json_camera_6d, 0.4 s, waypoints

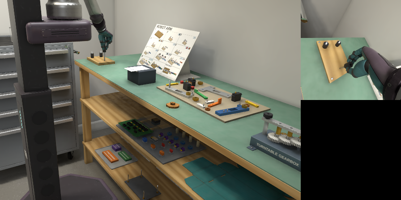R -303 -343 1831, -1 93 36, 28 -35 90, 14, tips 15 33 124, 24 62 125, 6 61 125, -10 43 56, -22 41 51. Base. Camera 1301, 4 -93 -36
{"arm": {"position": [-0.303, -0.343, 1.831], "rotation": [-0.960, -0.111, 0.256, 0.279, -0.347, 0.896], "gripper": 0.014, "thumb": [0.015, 0.033, 0.124], "index": [0.024, 0.062, 0.125], "middle": [0.006, 0.061, 0.125], "ring": [-0.010, 0.043, 0.056], "little": [-0.022, 0.041, 0.051]}, "base": [0.000, 0.000, 0.000]}

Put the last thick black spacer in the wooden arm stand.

{"arm": {"position": [-0.304, -0.315, 1.842], "rotation": [-0.960, -0.112, 0.257, 0.280, -0.347, 0.895], "gripper": 0.000, "thumb": [0.016, 0.044, 0.120], "index": [0.023, 0.056, 0.124], "middle": [0.006, 0.056, 0.123], "ring": [-0.010, 0.043, 0.056], "little": [-0.022, 0.041, 0.051]}, "base": [0.000, 0.000, 0.000]}
